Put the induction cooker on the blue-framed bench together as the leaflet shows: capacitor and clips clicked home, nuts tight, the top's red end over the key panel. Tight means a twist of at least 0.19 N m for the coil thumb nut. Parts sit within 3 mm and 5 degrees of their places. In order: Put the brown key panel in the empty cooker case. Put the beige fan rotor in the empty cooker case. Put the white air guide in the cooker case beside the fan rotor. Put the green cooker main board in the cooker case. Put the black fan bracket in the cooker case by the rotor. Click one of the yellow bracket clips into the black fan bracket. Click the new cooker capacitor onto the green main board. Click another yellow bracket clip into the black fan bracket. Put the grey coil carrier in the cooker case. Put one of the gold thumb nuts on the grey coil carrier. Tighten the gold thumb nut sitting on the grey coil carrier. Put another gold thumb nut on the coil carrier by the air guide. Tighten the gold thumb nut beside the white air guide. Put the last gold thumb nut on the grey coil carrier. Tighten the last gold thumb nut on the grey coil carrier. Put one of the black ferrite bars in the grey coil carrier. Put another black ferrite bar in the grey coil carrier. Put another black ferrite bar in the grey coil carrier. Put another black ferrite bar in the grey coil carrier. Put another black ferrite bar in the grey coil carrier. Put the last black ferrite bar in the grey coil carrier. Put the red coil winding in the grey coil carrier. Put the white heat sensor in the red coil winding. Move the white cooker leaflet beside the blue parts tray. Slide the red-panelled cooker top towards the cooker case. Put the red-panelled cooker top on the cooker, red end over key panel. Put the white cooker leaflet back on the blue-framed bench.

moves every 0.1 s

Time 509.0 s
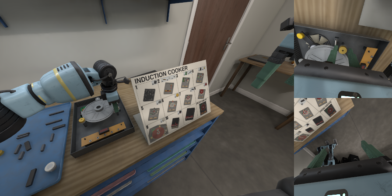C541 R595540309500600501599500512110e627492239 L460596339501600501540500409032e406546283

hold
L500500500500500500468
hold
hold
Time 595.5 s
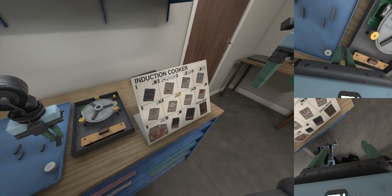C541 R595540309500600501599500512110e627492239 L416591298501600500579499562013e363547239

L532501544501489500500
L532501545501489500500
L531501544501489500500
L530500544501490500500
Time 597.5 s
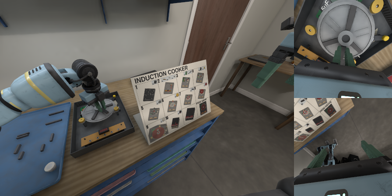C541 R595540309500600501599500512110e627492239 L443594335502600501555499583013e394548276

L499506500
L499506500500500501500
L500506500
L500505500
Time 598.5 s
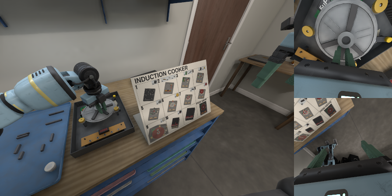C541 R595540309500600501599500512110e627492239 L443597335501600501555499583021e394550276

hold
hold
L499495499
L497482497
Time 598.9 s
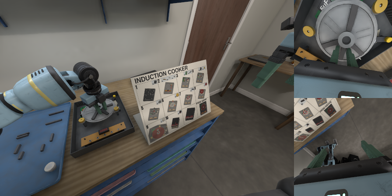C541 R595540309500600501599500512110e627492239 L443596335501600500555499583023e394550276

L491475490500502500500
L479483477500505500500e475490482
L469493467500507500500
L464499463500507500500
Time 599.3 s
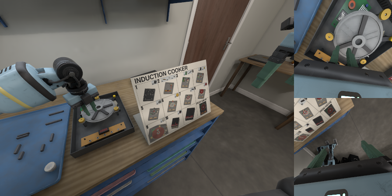C541 R595540309500600501599500512110e627492239 L433589324501600501562499579023e384546269

L464501461499507500500
L465501461499507500500
L465501462499507500500
L464501462499507500500
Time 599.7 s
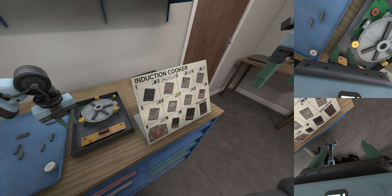C541 R595540309500600501599500512110e627492239 L418590308501600501570499572023e369547252

L464501461499507500500
L465501461500507500500
L465501462500507500500
L465501462499507500500
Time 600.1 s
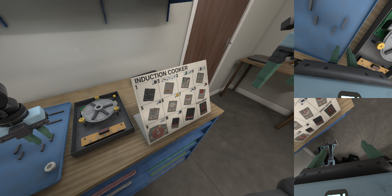C541 R595540309500600501599500512110e627492239 L402590291501600501577499564023e359547231

L465500462499507500500
L465500461499507500500
L464501461499507500500
L464501462500507500500
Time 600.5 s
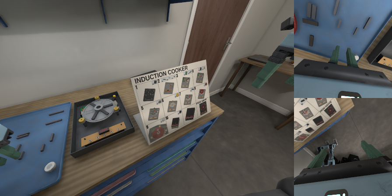C541 R595540309500600501599500512110e627492239 L387591275501600501583499555023e355544207

L465500462500507501500
L465501461499507501500e506497449
L465502462499506500500
L466503463500507500500
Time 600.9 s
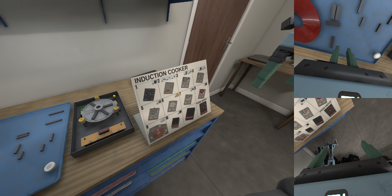C541 R595540309500600501599500512110e627492239 L371591259501600501588499547023e358542185

L472507468500506500500
L483516481
L493519492499501500500
L498512498
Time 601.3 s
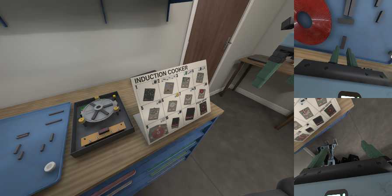C541 R595540309500600501599500512110e627492239 L365597251501600500590499543023e362541174

L499503500500500501500
L500500500
hold
L500505501
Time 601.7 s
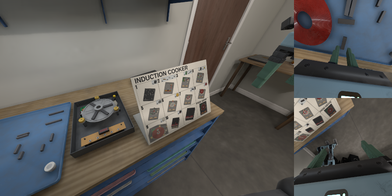C541 R595540309500600501599500512110e627492239 L365598251500600501590500543023e362540174

L500518503
L501527504
L500525502e498503505
L500517500e499504503
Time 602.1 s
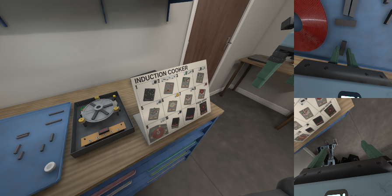C541 R595540309500600501599500512110e627492239 L365608252500600500590499543023e361541176

L500507500
L500502500
hold
L500500500500500500477
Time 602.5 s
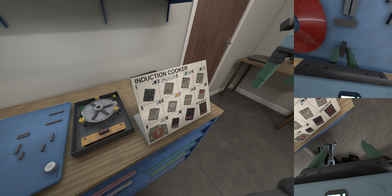C541 R595540309500600501599500512110e627492239 L365609253500600501590499543021e361542176

hold
hold
hold
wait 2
L500486500
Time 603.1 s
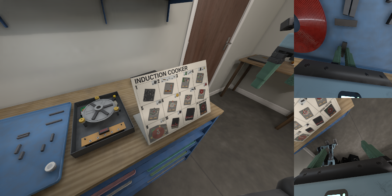C541 R595540309500600501599500512110e627492239 L365609253500600500590499543013e361542176

L500472501
L503462504
L507460510500501500500
L517472524500504500500
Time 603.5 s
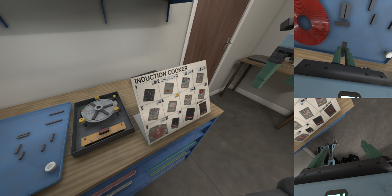C541 R595540309500600501599500512110e627492239 L367593256500600501591500542013e360541177

L526488537499506499500
L530498544499506499500
L531500545500506500500
L531500544501506500500
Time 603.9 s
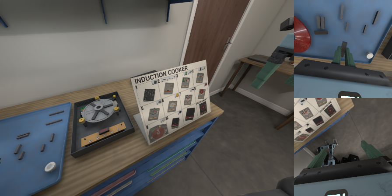C541 R595540309500600501599500512110e627492239 L380591274501600500595500533013e356543198

L531500543501506500500
L531501543500507500500
L531501544500507500500
L531500544501506500500e511503554
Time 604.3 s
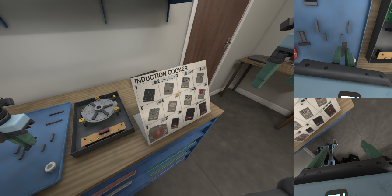C541 R595540309500600501599500512110e627492239 L394591292501600500597499523013e357547222

L531500543501506500500e513500549
L531500543501506500500
L531500543500506500500
L530501543500506500500
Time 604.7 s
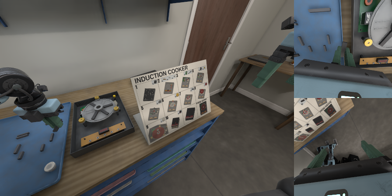C541 R595539309500600501599500512110e626492239 L407591311501600499599499515013e365547244

L530500543501507500500
L531500543501507500500
L531500543500506500500
L531501543500506500500
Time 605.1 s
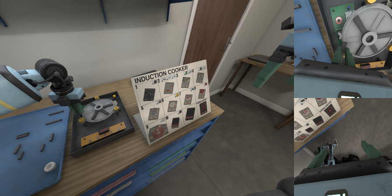C541 R595540309500600501599500512110e626492239 L421591329501600499600499505013e378547263

L530501542501506500500
L529500542501506500500
L527499540501506500500
L523500533501505500500
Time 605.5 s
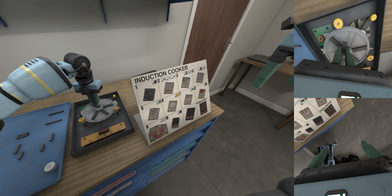C541 R595540309500600501599500512110e626492239 L433591347501600499600499496013e396546277

L518500526501504500500
L509500515
hold
hold
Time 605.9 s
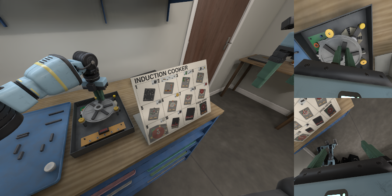C541 R595540309500600501599500512110e626492239 L437591352501600500600499493013e405545282

hold
hold
L501502501
L501504502
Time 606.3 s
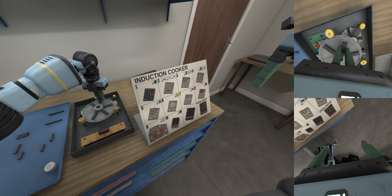C541 R595540309500600501599500512110e626492239 L437592352501600500600499493013e405545282

L501505502
L500506501
L500506500
L499506499
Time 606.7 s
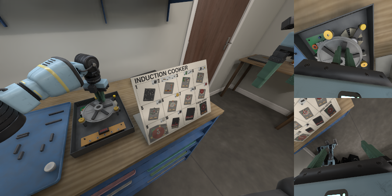C541 R595540309500600501599500512110e627492239 L437594353501600500600499493013e406546282

L500505498
L500506499
L500506500
L500506500
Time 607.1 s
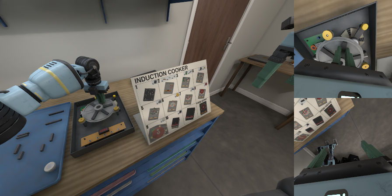C541 R595540309500600501599500512110e626492239 L437597352501600500600499494013e405548282

hold
L500502500
L500502500500500500500
hold
L500500500
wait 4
L500500500500500500510
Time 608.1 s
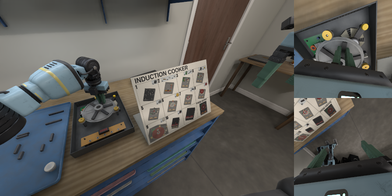C541 R595540309500600501599500512110e626492239 L437597352501600500600499494013e405548282

L500500500500500500508
hold
hold
L499494499
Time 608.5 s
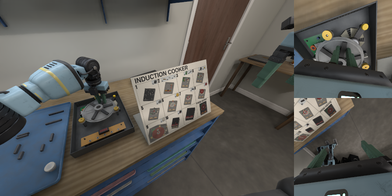C541 R595540309500600501599500512110e626492239 L437597352501600500600499494021e405548282

L497482497
L492477492500496500500
L485485485500489500500
L480495480500483500500
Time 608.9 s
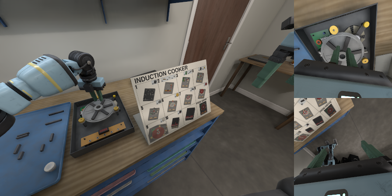C541 R595540309500600501599500512110e626492239 L434590349501600501600499501021e400545279

L477499477500481500500
L476500475500482500500
L475500474500482499500
L475501474499482499500
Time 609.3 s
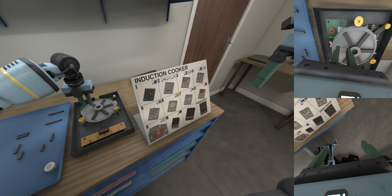C541 R595540309500600501599500512110e627492239 L423589338501600501596499529021e386546270

L475501475499482500500
L475500475500481500500
L475500474500481500500
L475501474499482500500
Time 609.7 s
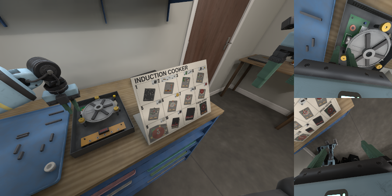C541 R595540309500600501599500512110e627492239 L412590327501600501584498554021e375547260

L475501474499482500500
L475501475500482500500
L475500475500482500500
L475500475500482500500
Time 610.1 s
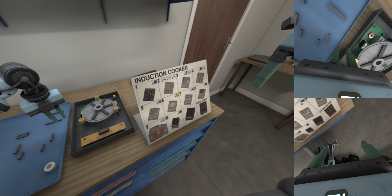C541 R595540309500600501599500512110e627492239 L401590316501600501566499575021e367548248

L475500474499482500500
L475501474499482500500
L475500475500481500500
L475500475500481500500
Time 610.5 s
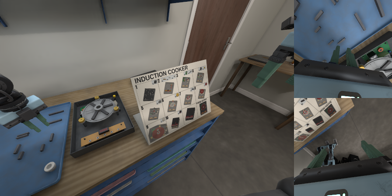C541 R595540309500600501599500512110e627492239 L390590305500600501543499590021e361548234

L475500474500482500500
L475501474500482500500
L475501474500482500500
L475500475500482500500
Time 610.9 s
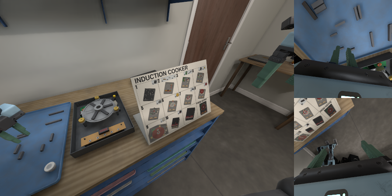C541 R595540309500600501599500512110e627492239 L379590294500600501517499599021e357546220

L475500475499482500500
L475500474499482500500
L475501474500482500500
L475500474500481500500
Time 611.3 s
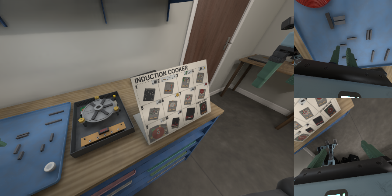C541 R595540309500600501599500512110e627492239 L368591283500600501489499599021e355545207

L475500474500481500500
L475500474500482500500
L475501474500482500500
L476501476500482500500
